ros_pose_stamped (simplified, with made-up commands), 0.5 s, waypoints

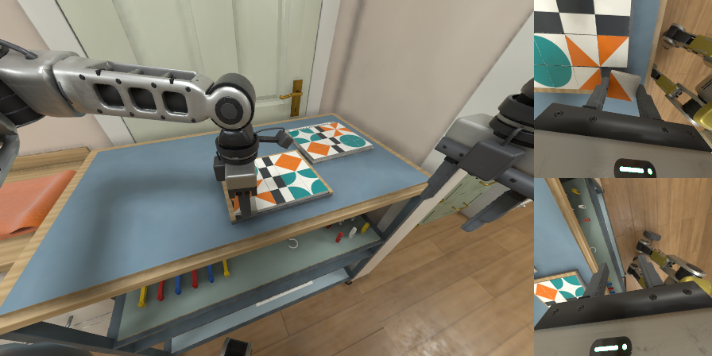R 340 -229 154, 0 0 -100, -87 -49 0, 52. L 363 105 71, 0 0 -100, -95 -32 0, 47. Base. Head 10 42. Camera 122 14 366, 73 13 -67, 17 -98 0
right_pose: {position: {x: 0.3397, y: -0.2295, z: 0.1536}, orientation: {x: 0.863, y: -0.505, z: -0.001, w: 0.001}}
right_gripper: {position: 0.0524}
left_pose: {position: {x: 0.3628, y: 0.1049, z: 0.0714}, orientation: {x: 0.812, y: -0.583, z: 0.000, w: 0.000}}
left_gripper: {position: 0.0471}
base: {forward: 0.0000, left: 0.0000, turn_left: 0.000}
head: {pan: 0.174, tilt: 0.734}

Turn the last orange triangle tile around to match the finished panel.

right_pose: {position: {x: 0.3396, y: -0.2294, z: 0.1535}, orientation: {x: 0.863, y: -0.505, z: -0.001, w: 0.001}}
left_pose: {position: {x: 0.3609, y: 0.1047, z: 0.0740}, orientation: {x: 0.561, y: -0.828, z: -0.001, w: 0.000}}
left_gripper: {position: 0.0374}
